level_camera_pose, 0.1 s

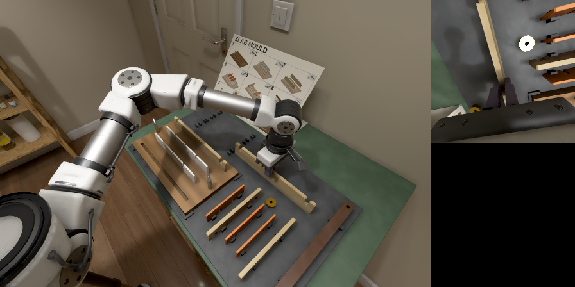R 150 538 360, 0 100 0, -77 0 -64, 10. Base. Camera 596, -3 74 67, 100 4 0
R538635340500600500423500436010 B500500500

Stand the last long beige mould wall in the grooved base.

R538635340500600500423500436000
